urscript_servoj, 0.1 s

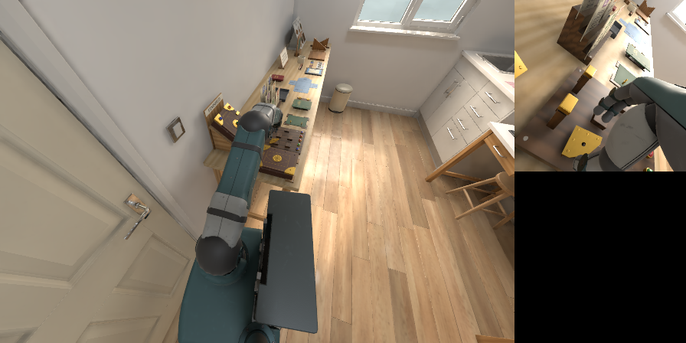R joints 98 58 65 21 8, -28 -734 89, 9 0 -100, -26 -97 -2, 59, tips 15 10 124, 24 84 126, 6 84 125. Torso joints 679. Base. Head -82 52. Camera -50 98 774, 9 -61 -79, -99 -14 0
servoj([1.7173, 1.0173, 1.1291, 0.3627, 0.1418])
rq_move(98)
set_thumb([0.015, 0.010, 0.124])
set_index([0.024, 0.084, 0.126])
set_middle([0.006, 0.084, 0.125])
set_torso([0.679])
set_base([0.000, 0.000, 0.0000])
set_head([-1.4302, 0.9065])

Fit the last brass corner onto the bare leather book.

servoj([1.7175, 1.0681, 1.1100, 0.3239, 0.1439])
rq_move(96)
set_thumb([0.016, 0.010, 0.124])
set_middle([0.006, 0.084, 0.126])
set_base([0.000, 0.000, 0.0002])
set_head([-1.4276, 0.9055])
